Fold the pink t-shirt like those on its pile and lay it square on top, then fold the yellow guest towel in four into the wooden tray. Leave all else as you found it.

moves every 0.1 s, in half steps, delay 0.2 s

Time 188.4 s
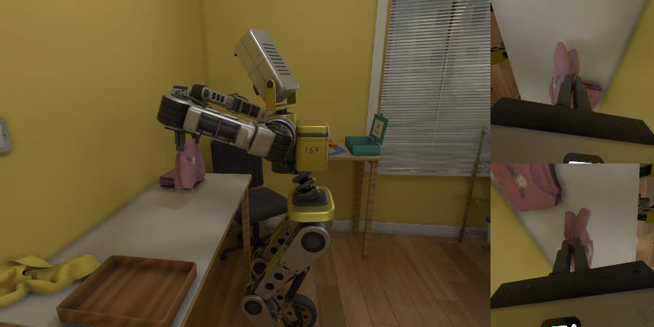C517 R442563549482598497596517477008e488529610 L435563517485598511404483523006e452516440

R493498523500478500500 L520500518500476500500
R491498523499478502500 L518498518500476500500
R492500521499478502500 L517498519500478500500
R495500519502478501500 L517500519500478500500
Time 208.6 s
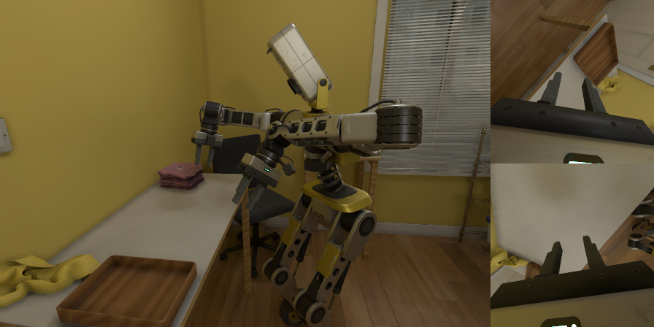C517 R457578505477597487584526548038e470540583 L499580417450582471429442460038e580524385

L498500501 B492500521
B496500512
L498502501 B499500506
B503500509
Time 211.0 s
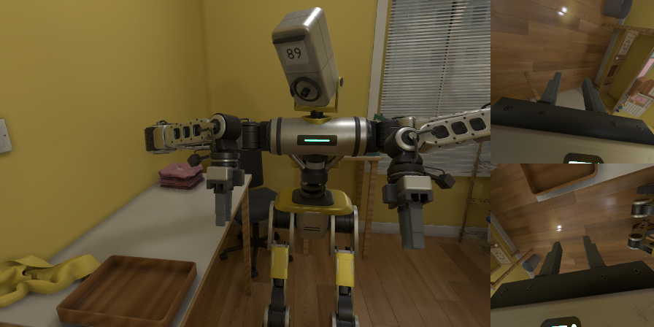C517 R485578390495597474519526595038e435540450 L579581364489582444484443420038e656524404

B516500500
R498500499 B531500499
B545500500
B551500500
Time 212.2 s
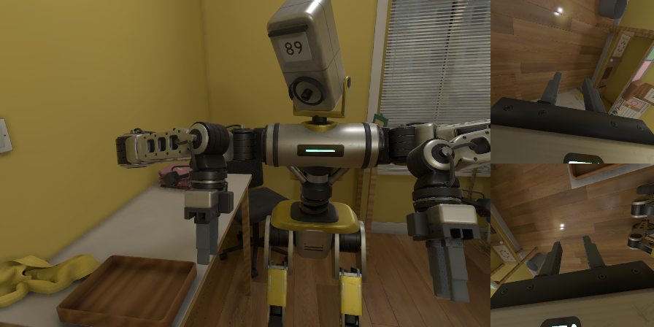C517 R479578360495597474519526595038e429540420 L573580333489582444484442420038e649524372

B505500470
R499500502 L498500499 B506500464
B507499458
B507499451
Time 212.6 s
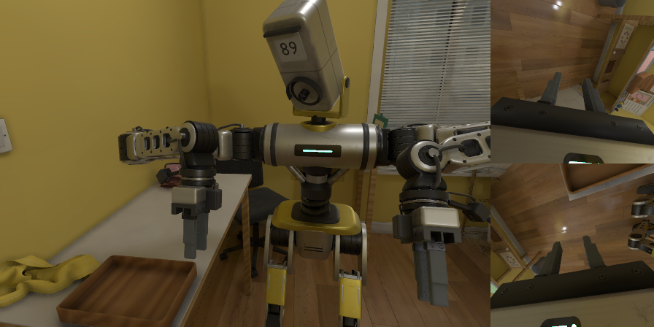C517 R469578366492597475529526592038e426540430 L559580329483582445475443422038e642524362

R498500501 B508500446
B508500441
L500500500 B509500436
L498500501500502500500 B510499431
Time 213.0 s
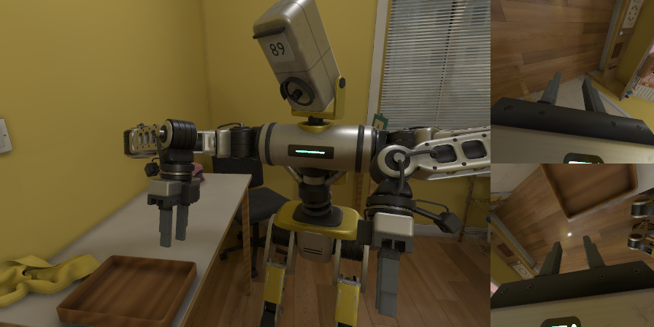C517 R456578376489597476542526587038e423540448 L541580327475582448464443426038e625524346

B510499428
B511499425
B511499422
B511499420
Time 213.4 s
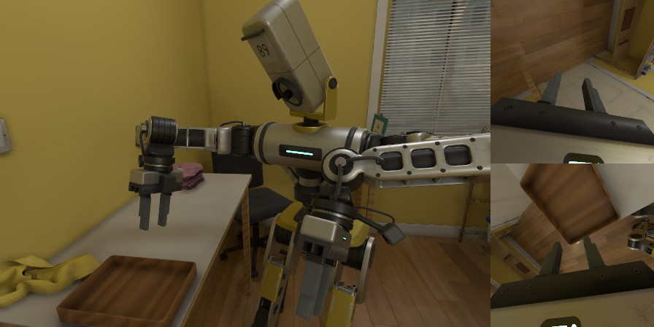C517 R440578395484597479560526575038e424540472 L512580329464582455449443436038e598524329

B511499418
B512499417
B512499416
B512500417
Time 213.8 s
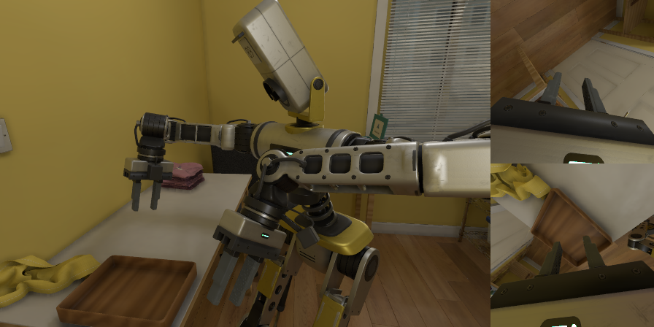C517 R428578420479596484577526558038e431540499 L481580338454582466434443451038e565524316

B511500418
B511499419
B511499420
B511499423
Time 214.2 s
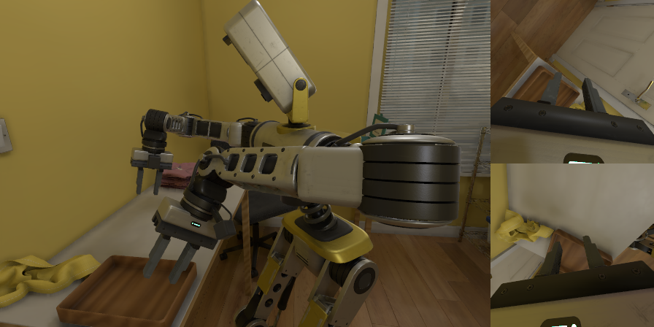C517 R423578448476597490589526537038e445540523 L453581355447582478424443469038e529524313

B511499427
B510499430
B509500434
B509500438
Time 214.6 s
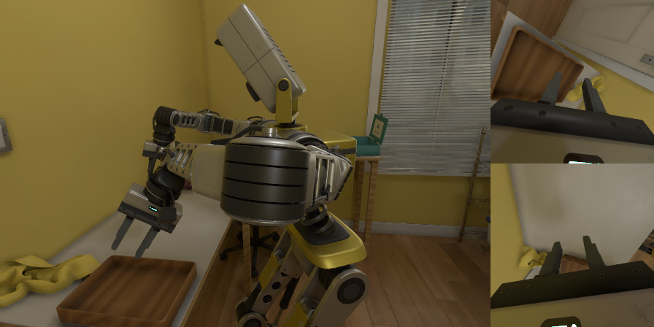C517 R423578473474597495595526516038e463540542 L432581376443582491419443487038e496524318

B508500443
B507499449
B506499455
B506500461
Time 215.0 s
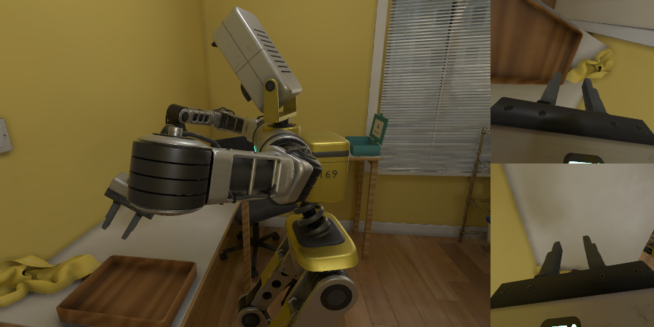C517 R428578492474597500597526499038e479540553 L419581395443582501418443502038e473524326

L501500498 B505500467
R499500498 B504500474
B503500480
B502500487
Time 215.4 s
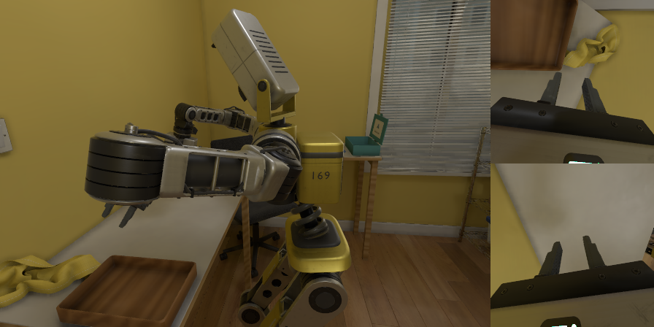C517 R433578503474597503596526488038e489540558 L413580408443582507419443511038e459524333

R499500498 L501500498500498500500
hold
hold
hold
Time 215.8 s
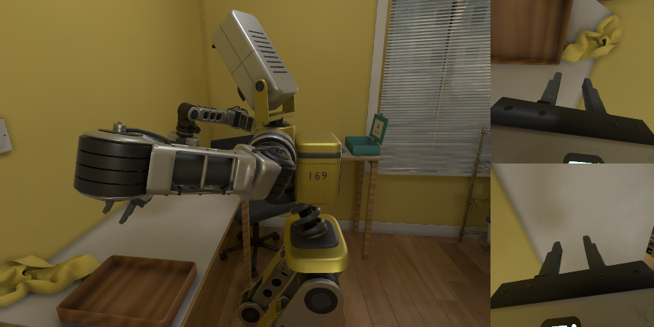C517 R433578505474597503596526487038e491540558 L413580409443582508419443511038e457524335

hold
L469510514499494502500
L438522526500488506500
L429530530500486506500
L432528526500486506500
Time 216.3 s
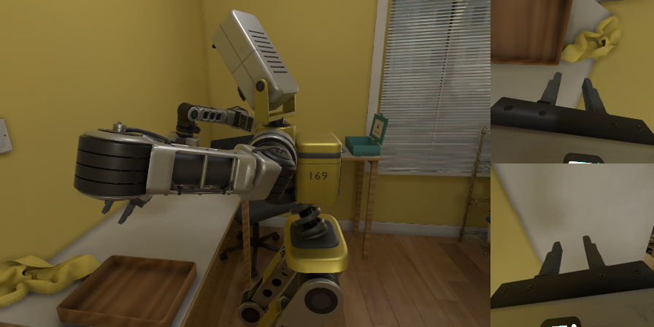C517 R433578505474596503596526487038e491540558 L408582411442581506419442509038e452525340

L438528522500486506500
L440530520500486506497e472512548
L443532517502486509497e474516547
L448532514502486509500e477520543
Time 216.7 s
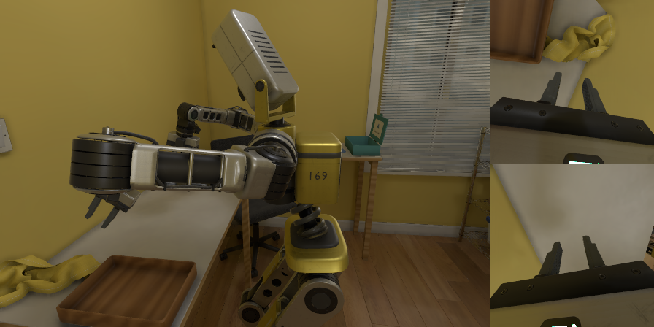C517 R433578505474597504596526487038e491540558 L392589417438578498422438499035e445528351

L453534512500486506500
L457534511500488506500
L460536507501492504500
L463538504
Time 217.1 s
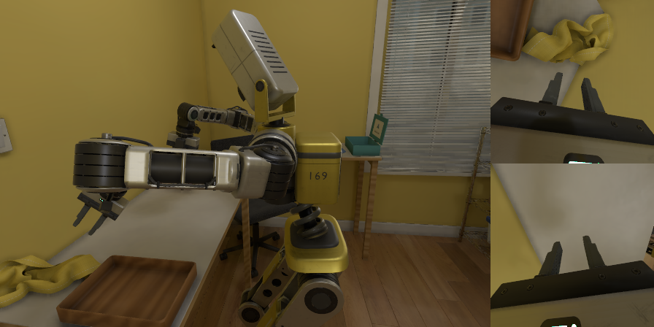C517 R433578505474597503596526487038e491540558 L382596419435575492425434492035e440533360

L466540501
L470540496500500500497
L473542492
L477540491
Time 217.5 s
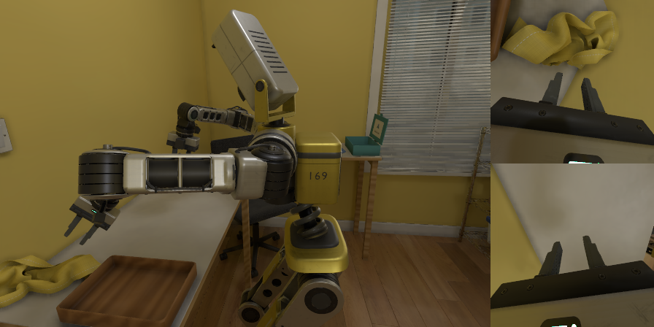C517 R433578505474597503596526487038e491540558 L374604420434574491426433490035e438539363

L487524494
L496508499
hold
hold
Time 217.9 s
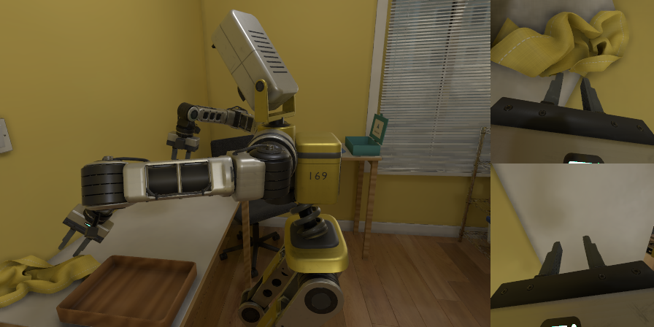C517 R433578505474597503596526487038e491540558 L370611418434574491426433490032e438542364

hold
hold
L494506500501494498500
L489514503501488498497e494502527
L486516504501484498500e493510533
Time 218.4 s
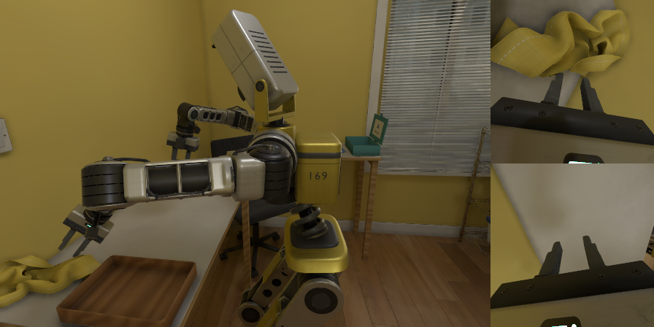C517 R433578505474597503596526487038e491540558 L370611418434575490426434489032e438543365

L486514504501484498500e496510528
L489516503501484496500
L489516503501486496500
L487516502501492498500
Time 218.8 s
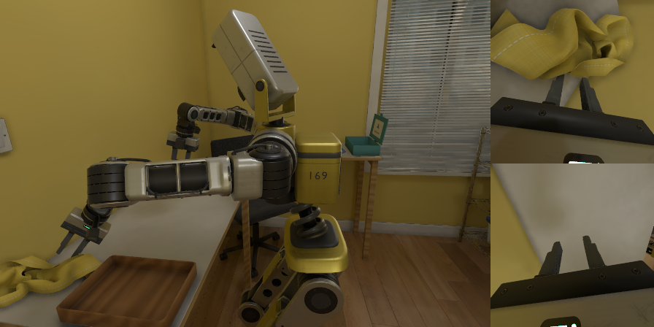C517 R433578505474597503596526487038e491540558 L367615419438576482427436478029e436545372

L488516499500498500497
L488516499
L487516496
L485514494
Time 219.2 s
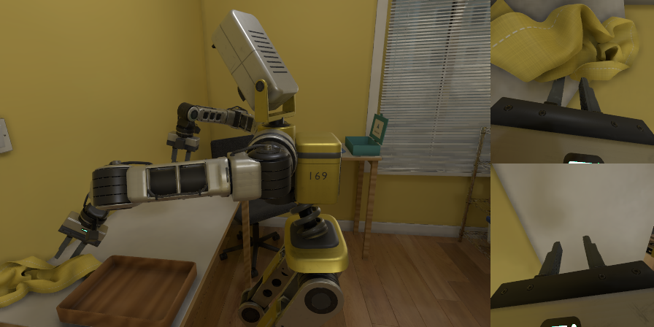C517 R433578505474597503596526487038e491540558 L364619419439577481427436477026e436548375

L486514492
L493510496
hold
hold
